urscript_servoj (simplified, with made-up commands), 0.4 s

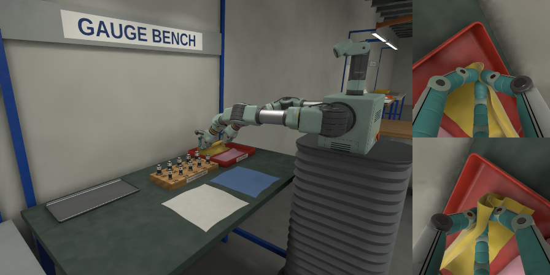R joints 88 10 -111 54 -130 54 48, 778 -94 913, 64 0 -77, -77 0 -64, 4, tips 0 -7 146, 9 7 147, -9 7 147. L joints 90 8 -116 48 -120 49 44, 793 103 919, 64 -1 -77, 77 0 64, 5, tips 0 8 146, 10 -7 147, -10 -6 147. Torso joints 374. Base. Camera -192 1156 1372, 64 -72 -26, -75 -67 0
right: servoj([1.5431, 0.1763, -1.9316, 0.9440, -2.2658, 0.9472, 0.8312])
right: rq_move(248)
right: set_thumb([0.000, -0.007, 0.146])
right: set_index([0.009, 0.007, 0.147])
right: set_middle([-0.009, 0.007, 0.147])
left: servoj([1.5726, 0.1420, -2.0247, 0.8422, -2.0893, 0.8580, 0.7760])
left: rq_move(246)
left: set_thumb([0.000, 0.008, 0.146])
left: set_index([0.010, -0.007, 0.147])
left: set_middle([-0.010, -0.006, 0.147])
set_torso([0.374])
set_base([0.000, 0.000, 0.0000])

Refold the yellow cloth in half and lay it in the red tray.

right: servoj([1.5407, 0.1821, -1.9338, 0.9568, -2.2828, 0.9407, 0.8519])
right: rq_move(255)
right: set_thumb([0.000, -0.002, 0.144])
right: set_index([0.009, 0.005, 0.146])
right: set_middle([-0.008, 0.004, 0.147])
left: servoj([1.5694, 0.1433, -2.0258, 0.8431, -2.0963, 0.8525, 0.7848])
left: rq_move(254)
left: set_thumb([0.000, 0.004, 0.145])
left: set_index([0.009, -0.005, 0.147])
left: set_middle([-0.008, -0.005, 0.147])
